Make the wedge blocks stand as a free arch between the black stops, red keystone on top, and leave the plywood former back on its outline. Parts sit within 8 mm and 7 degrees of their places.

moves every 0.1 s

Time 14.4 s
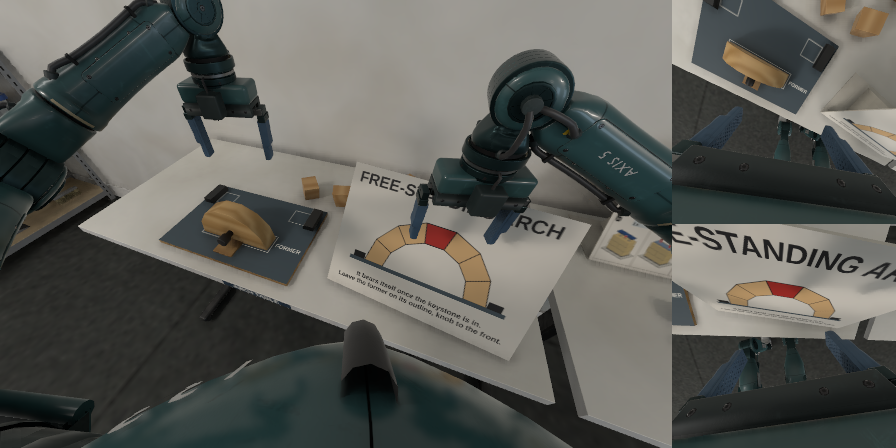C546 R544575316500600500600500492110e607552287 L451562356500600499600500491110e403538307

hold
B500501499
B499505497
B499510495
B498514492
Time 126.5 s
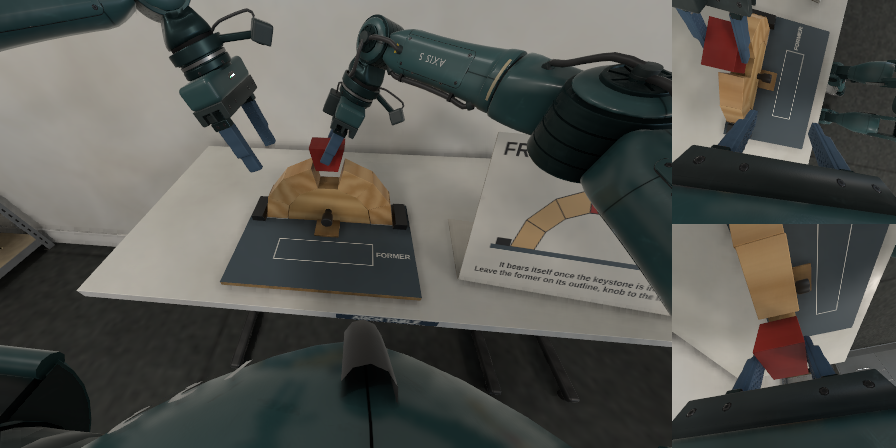C546 R491569368458591503493500400049e560525307 L468554341534594497492500400072e393510293

R501521500
R500518499
R500514500
R500509500
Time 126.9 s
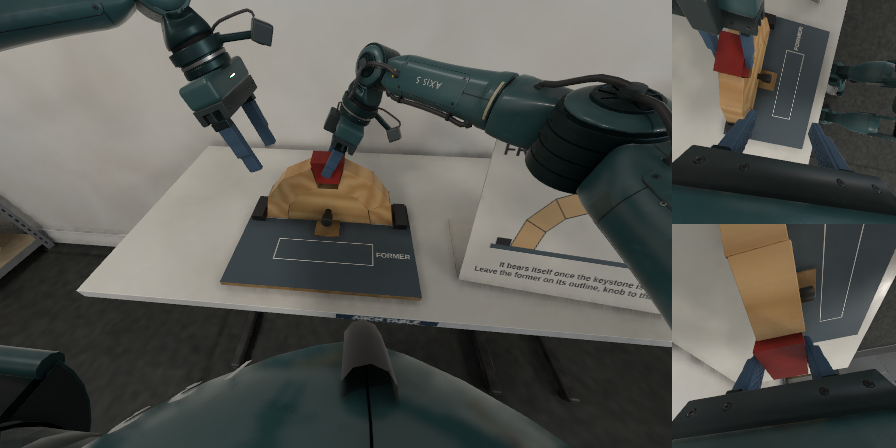C546 R492577368458591503493501400049e561528307 L468554341534594497492500400072e393510293

R500507500
R500506500
R500504500
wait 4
R500500500
hold
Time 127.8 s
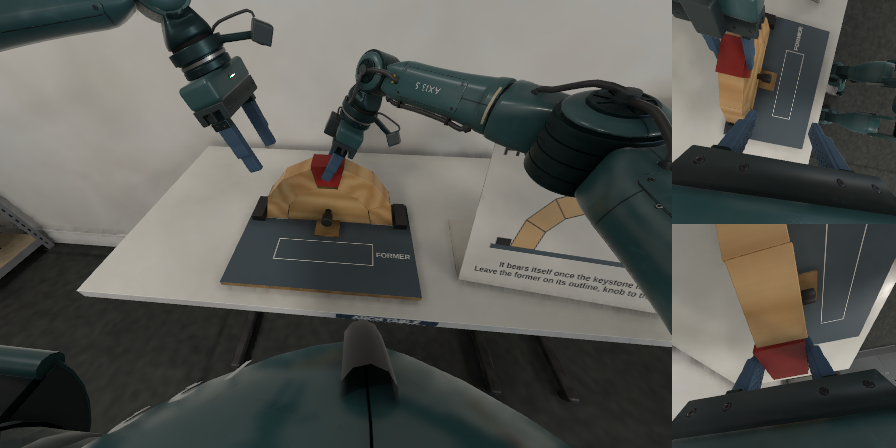C546 R492579368458591504493501400049e562529307 L468554341534594497492500400072e393510293

hold
hold
R500500500500500500523
hold
hold
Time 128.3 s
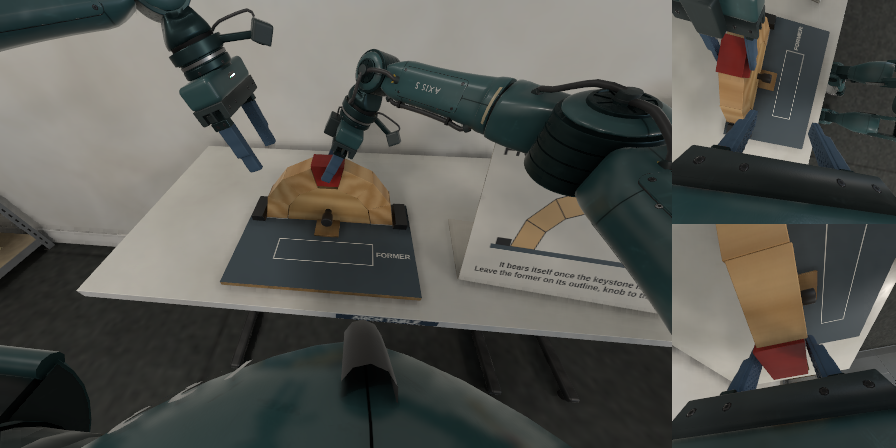C546 R492579368458591504493501400063e562529307 L468554341534594497492500400072e393510293

hold
hold
hold
R502495500
R507484499
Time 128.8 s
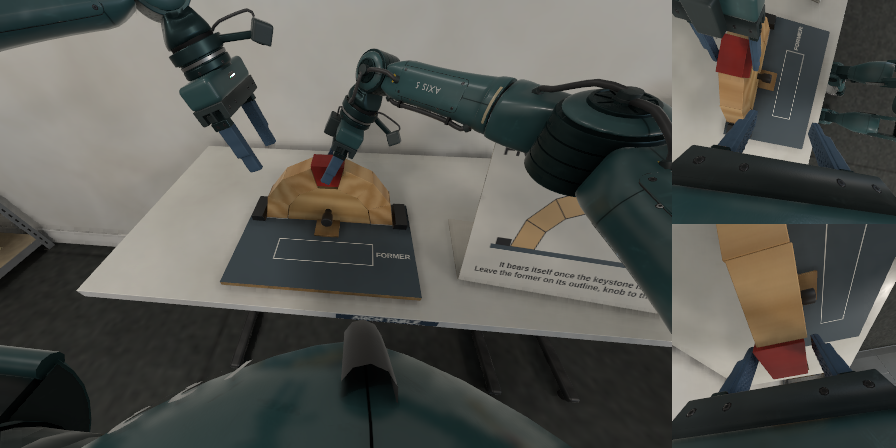C546 R492579368458591504493501400072e562529307 L468554341534594497492500400072e393510293

R513473498500500500488
R519468498
R528471497
R540482496
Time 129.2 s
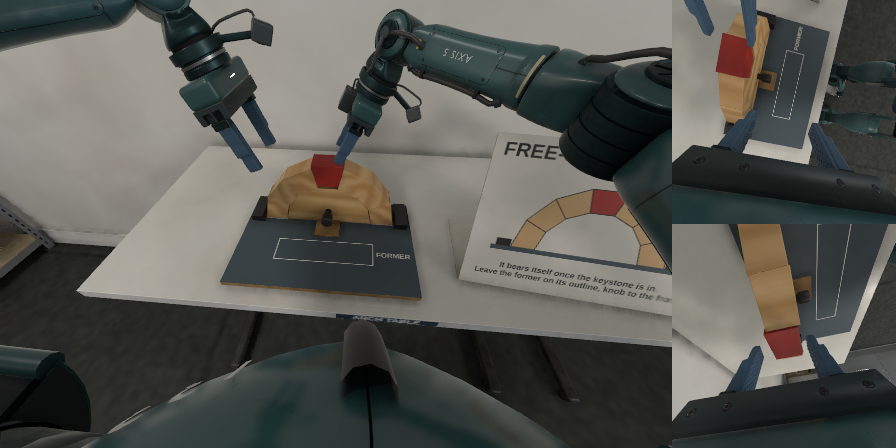C546 R501566367458591504493501400060e569523305 L468554341534594497492500400072e393510293

R545496495
R536508496
R522513498500500500500
R509509499
